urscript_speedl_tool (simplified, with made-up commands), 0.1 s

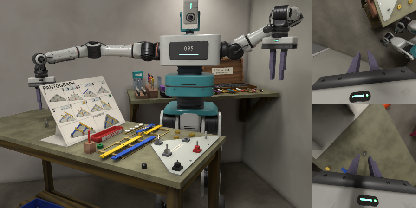R -605 323 1427, 1 100 0, -98 1 -19, 34. L 511 148 1153, 0 100 0, -65 0 76, 27. Base. Camera 435, 0 22 98, 100 2 0

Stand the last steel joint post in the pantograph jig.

right: speedl(in_tool([-0.014, 0.002, 0.107, 0.00, 0.00, 0.00]), a=5)
right: rq_move(187)
left: speedl(in_tool([0.000, 0.000, 0.000, 0.00, 0.00, 0.00]), a=5)
left: rq_move(201)
set_base([0.000, 0.000, 0.00])
